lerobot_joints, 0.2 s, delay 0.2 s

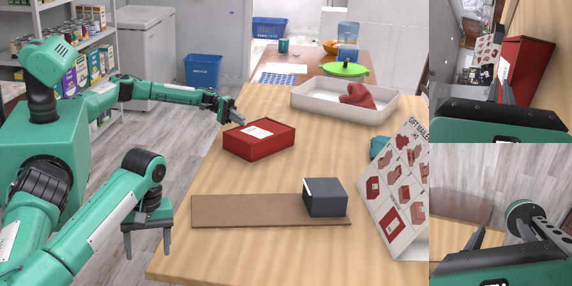R joints 147 91 -117 135 -68 111 -46, 327 -405 164, 0 0 -100, -100 -8 1, 72. L joints 81 70 -92 68 -4 58 -7, 700 486 95, 55 -82 -17, -10 14 -99, 10. Torso joints 526. Base. Camera 355 -1291 838, 12 90 -42, 99 -13 1
{"right_j1.pos": 147.4, "right_j2.pos": 90.6, "right_j3.pos": -117.4, "right_j4.pos": 135.0, "right_j5.pos": -68.0, "right_j6.pos": 111.2, "right_j7.pos": -46.1, "right_grip.pos": 65, "left_j1.pos": 81.1, "left_j2.pos": 70.4, "left_j3.pos": -92.1, "left_j4.pos": 68.0, "left_j5.pos": -3.5, "left_j6.pos": 57.7, "left_j7.pos": -6.7, "left_grip.pos": 9, "t1.pos": 526.2, "forward.pos": 0.0, "left.pos": 0.0, "turn_left.pos": 0.0}

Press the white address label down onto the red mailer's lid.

{"right_j1.pos": 147.4, "right_j2.pos": 90.7, "right_j3.pos": -117.3, "right_j4.pos": 135.1, "right_j5.pos": -68.1, "right_j6.pos": 111.3, "right_j7.pos": -46.1, "right_grip.pos": 65, "left_j1.pos": 84.1, "left_j2.pos": 71.2, "left_j3.pos": -93.0, "left_j4.pos": 68.6, "left_j5.pos": -7.2, "left_j6.pos": 57.9, "left_j7.pos": -2.5, "left_grip.pos": 9, "t1.pos": 526.4, "forward.pos": 0.0, "left.pos": -0.1, "turn_left.pos": 0.0}
